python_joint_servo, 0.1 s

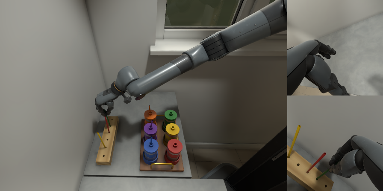R joints 13 45 -16 64 27 -36 35, 596 -559 154, 7 -3 -100, 90 -42 8, 0, tips 17 40 124, 24 54 125, 6 53 125, -13 41 67. L joints -6 11 -40 130 -18 -89 36, 430 85 303, 0 0 -100, -100 0 0, 96, tips 17 13 122, 29 -106 123, 6 -107 125, -18 -107 121. Torso joints 886. Base. Camera 661 -81 686, -35 -64 -69, -87 49 -1
right.servo_j([0.223, 0.788, -0.273, 1.120, 0.463, -0.628, 0.603])
right.gripper.move(0.000)
right.move_thumb(0.017, 0.040, 0.124)
right.move_index(0.024, 0.054, 0.125)
right.move_middle(0.006, 0.053, 0.125)
right.move_ring(-0.013, 0.041, 0.067)
left.servo_j([-0.105, 0.194, -0.701, 2.266, -0.320, -1.553, 0.631])
left.gripper.move(0.096)
left.move_thumb(0.017, 0.013, 0.122)
left.move_index(0.029, -0.106, 0.123)
left.move_middle(0.006, -0.107, 0.125)
left.move_ring(-0.018, -0.107, 0.121)
torso.move(0.886)
base.move(0.000, 0.000, 0.000)

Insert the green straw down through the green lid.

right.move_thumb(0.017, 0.044, 0.123)
right.move_index(0.024, 0.052, 0.124)
right.move_middle(0.006, 0.052, 0.125)
right.move_ring(-0.013, 0.041, 0.064)
